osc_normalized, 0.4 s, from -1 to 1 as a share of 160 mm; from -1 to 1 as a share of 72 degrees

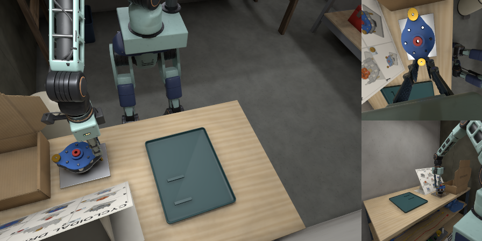R 516 -256 115, 1 0 -100, -99 -13 -1, 24. Base. Camera 905 -142 806, -51 21 -83, 27 96 8

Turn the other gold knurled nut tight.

[0.009, -0.001, 0.000, -0.001, 0.001, -0.633, 1.00, 0.000, 0.000, 0.000]
